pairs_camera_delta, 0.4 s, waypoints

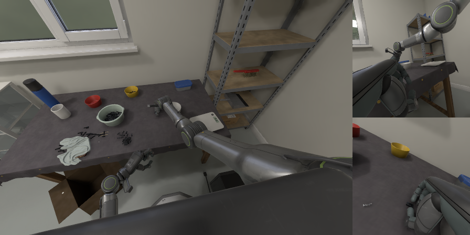R -167 -39 991, -20 66 72, -25 -75 62, 8, tips 21 38 128, 21 75 129, 7 52 89, -11 48 79, -25 46 71. L -145 253 727, 63 18 76, -17 98 -9, 7, tips 21 -38 128, 21 -74 130, 8 -52 88, -12 -47 78, -25 -47 71. Camera 730, 0 -64 -76

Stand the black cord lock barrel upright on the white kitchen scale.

R: position x=+0 y=+0 z=+0 grip=-8 thumb thumb_x=+0 thumb_y=+4 thumb_z=+0 index index_x=+1 index_y=-8 index_z=+0 middle middle_x=+1 middle_y=+0 middle_z=+0 ring ring_x=+0 ring_y=+0 ring_z=+0 little little_x=+0 little_y=+0 little_z=+0 | L: position x=+0 y=+0 z=+0 grip=+1 thumb thumb_x=+0 thumb_y=+0 thumb_z=+0 index index_x=+0 index_y=+0 index_z=+0 middle middle_x=+0 middle_y=+0 middle_z=-1 ring ring_x=+0 ring_y=+0 ring_z=+0 little little_x=+0 little_y=+0 little_z=+0
